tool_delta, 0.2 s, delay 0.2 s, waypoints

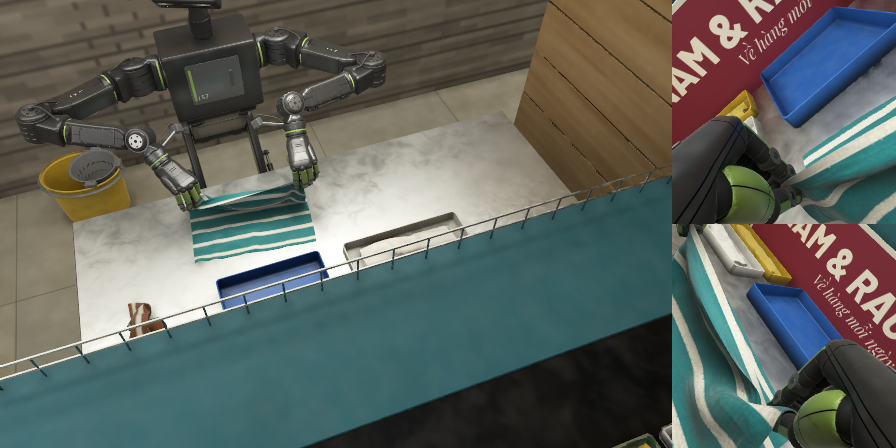R -420 1185 1070, 17 98 -12, 77 -21 -60, 0, tips 15 41 125, 21 50 126, 5 49 125, -12 47 122, -28 49 110. L -132 1184 1131, 4 99 -14, -23 15 96, 0, tips 16 -41 125, 22 -51 126, 3 -48 124, -12 -47 122, -28 -49 109. Base. Camera 2164, -2 77 64, 100 2 0

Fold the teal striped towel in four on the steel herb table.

R474521545504500497500t504533484i498480491m500491495r500500500l500500500 L501466546500500500500t503468484i496521490m501506497l500500500 B500500500
